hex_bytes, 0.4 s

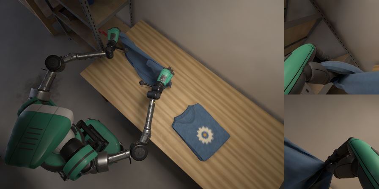R 163 1003 490, 36 72 60, 36 -70 62, 0, tips 14 41 124, 22 51 126, 4 51 126, -13 47 121, -27 49 109. L -163 1005 791, 11 73 68, -7 69 -72, 0, tips 18 -41 124, 22 -53 126, 4 -47 125, -12 -47 122, -28 -49 109. Base. Camera 2077, 0 95 31, 100 0 0

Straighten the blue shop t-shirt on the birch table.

89E50E76DA247F57FFFFF800800800800800800800800800800800800800800800669A867CF5B26F260FFFF800800800800800800800800800800800800800800800800800800
